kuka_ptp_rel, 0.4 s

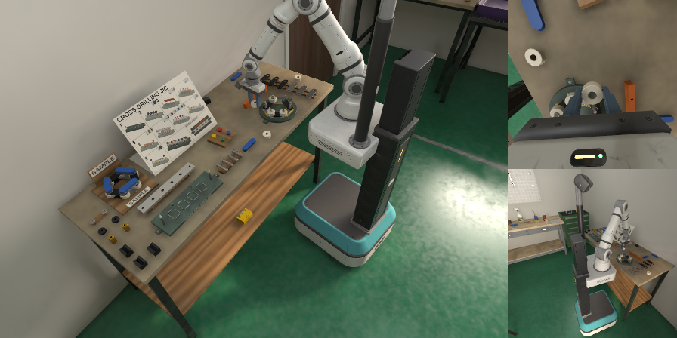R joints -29 28 117 0 34 -62, 465 228 96, 1 1 -100, 100 2 1, 38. Torso joints 540. Base. Camera -546 1135 1136, 51 -43 -75, -71 -70 -8

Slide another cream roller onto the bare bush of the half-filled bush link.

PTP_REL {A1 7.08, A2 -2.06, A3 4.28, A4 0.04, A5 -2.22, A6 -7.11}
GRIP(27.9)
